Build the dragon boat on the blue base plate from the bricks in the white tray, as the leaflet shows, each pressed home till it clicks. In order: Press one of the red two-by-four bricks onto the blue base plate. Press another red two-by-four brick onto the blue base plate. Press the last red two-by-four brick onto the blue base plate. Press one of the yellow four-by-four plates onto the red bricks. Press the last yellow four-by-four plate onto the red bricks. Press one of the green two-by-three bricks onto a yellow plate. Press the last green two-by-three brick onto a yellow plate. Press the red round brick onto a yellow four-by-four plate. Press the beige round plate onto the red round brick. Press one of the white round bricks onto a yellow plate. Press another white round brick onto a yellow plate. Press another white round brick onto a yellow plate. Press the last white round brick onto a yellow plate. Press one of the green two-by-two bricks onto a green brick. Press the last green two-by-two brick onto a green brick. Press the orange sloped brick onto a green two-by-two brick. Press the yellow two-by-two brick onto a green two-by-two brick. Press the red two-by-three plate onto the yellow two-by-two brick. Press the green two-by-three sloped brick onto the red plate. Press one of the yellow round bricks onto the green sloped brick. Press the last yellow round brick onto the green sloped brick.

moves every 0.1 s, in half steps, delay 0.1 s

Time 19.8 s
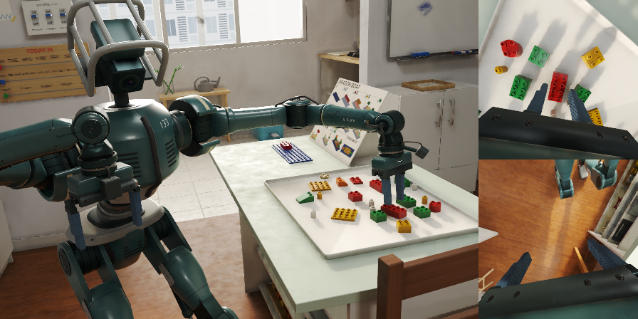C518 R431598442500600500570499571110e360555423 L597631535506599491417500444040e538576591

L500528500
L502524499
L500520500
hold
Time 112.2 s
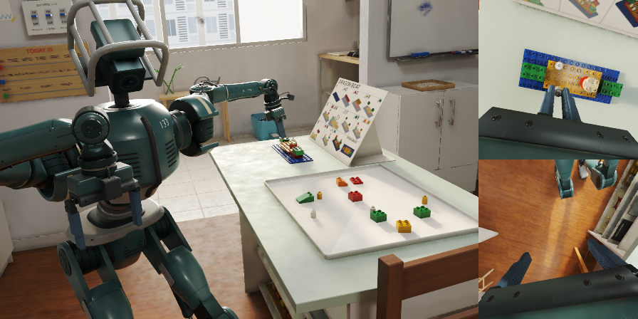C518 R431598442500600500570499571110e360556423 L532624699522597505523500403014e457569653

hold
L500500500
hold
hold
L501506497
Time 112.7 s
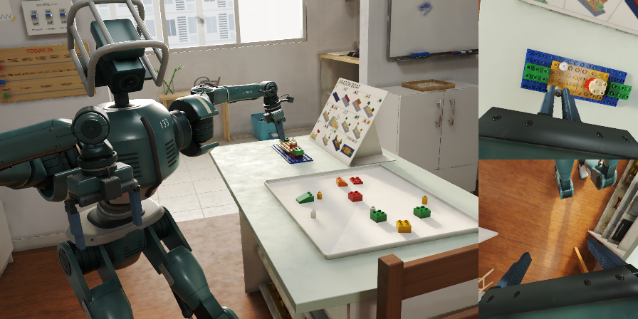C518 R431598442500600500570499571110e360556423 L531626700522597506523501403014e458570653

L501512497
L500512500
hold
L500502500
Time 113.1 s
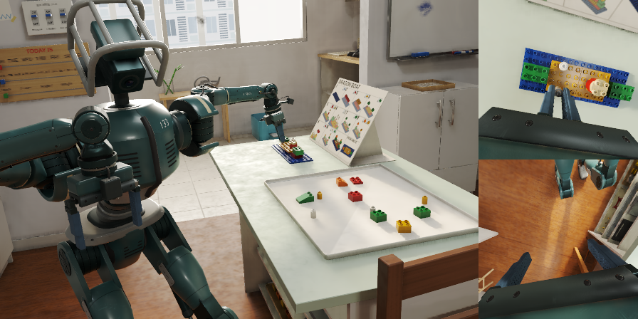C518 R431598442500600500570500571110e360556423 L531628700522597506523501403014e458571653

L499502498
hold
L498502501
L500504500
L500506500
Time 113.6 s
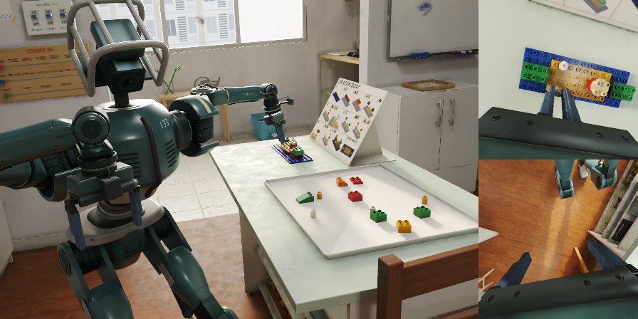C518 R431598442500600500570499571110e360556423 L531628700522597506523501403014e458571653

L502510499
L502516499
hold
L503516501
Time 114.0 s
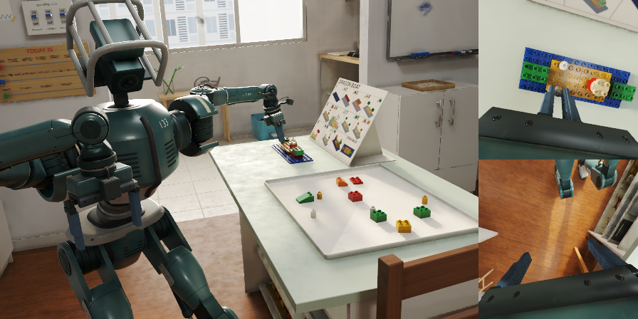C518 R431598442501600500570499571110e360556423 L531629700523597507523501403015e458572653

hold
hold
L503518501
L503520501
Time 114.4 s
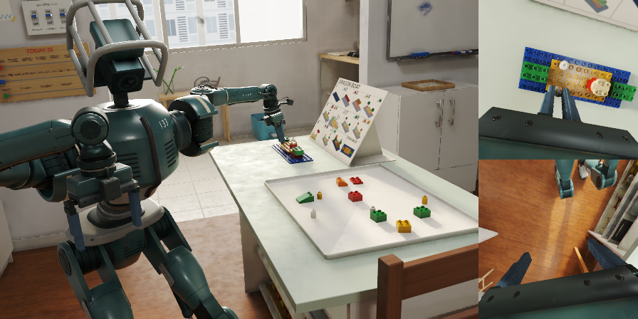C518 R431598442501600500570499571110e360556423 L531629700522597506523501403015e458572653

hold
hold
L502506499
L500502500500500500510
L500500500500500500506
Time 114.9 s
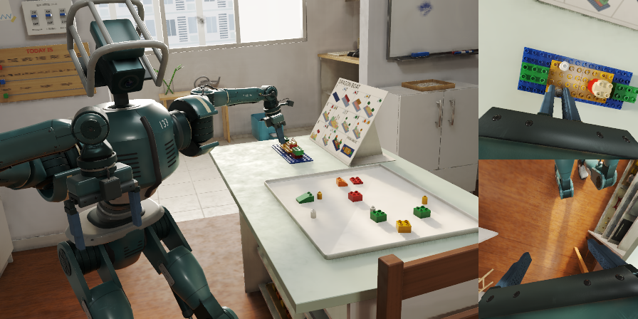C518 R431598442500600500570499571110e360556423 L531630700522597506523501403014e458572653

hold
hold
hold
hold
L500474500e500494500
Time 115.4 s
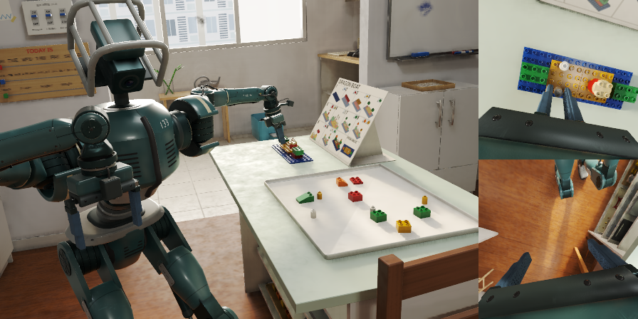C518 R431598442500600500570500571110e360556423 L531630700522597506523501403020e458572653

L503450493500502500504e500486500
L515448456498510501500
L530464411498518501500
L539478380499524503500
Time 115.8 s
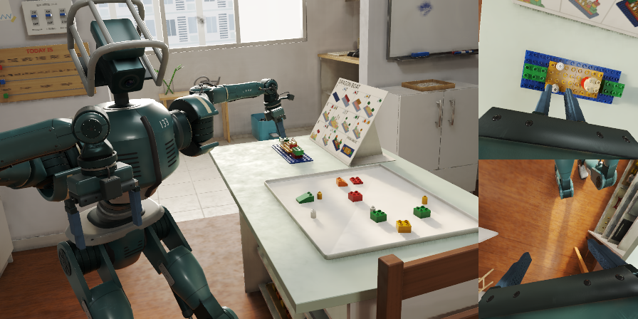C518 R431598442500600500570500571110e360556423 L534621694522597505518500402024e456568653

L540486370499526503500
L541492367499526503500e509488499
L543494363499526503500e519492500
L545496362499526503500e533492501
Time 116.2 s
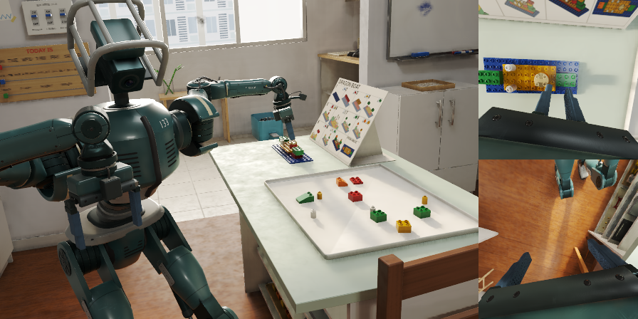C518 R431598442500600500570500571110e360556423 L541619670521598502503501400024e456565653

L543498368498526504500e542492500
L543498368498528504500e556496499
L542498366499528503500e563496496
L542500366499528503500e573498493
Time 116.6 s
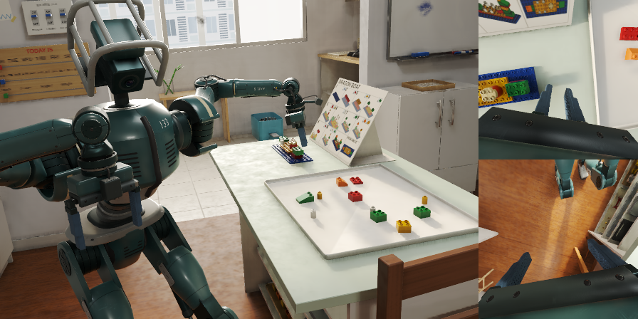C518 R431598442500600500570500571110e360556423 L550618642518598498483501401024e465563652

L542502366499526503500e584504488
L542502366499526503500e590508482
L542502369501526502500e595512475
L542504369501526502500e603522465
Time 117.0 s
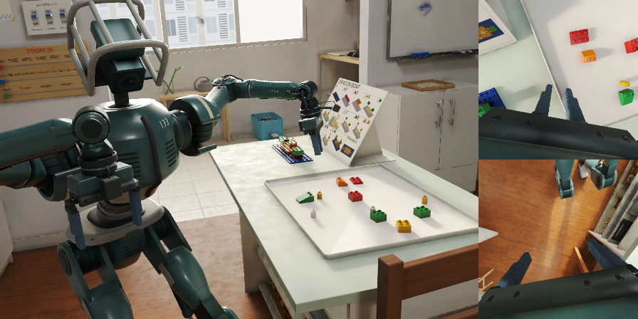C518 R431598442500600500570500571110e360556423 L560618611515599494462501407024e488564648

L542504366499528503500
L543506368499528503500
L542506366501526502500
L543508368501526502500
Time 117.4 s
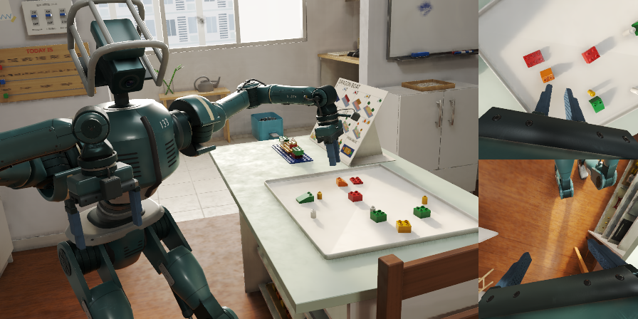C518 R431598442500600500570500571110e360556423 L567619586512599492447500415024e505569640

L542510369501526502500
L542512369501526502500
L541514372503526501500
L537518381503524501500e559530393
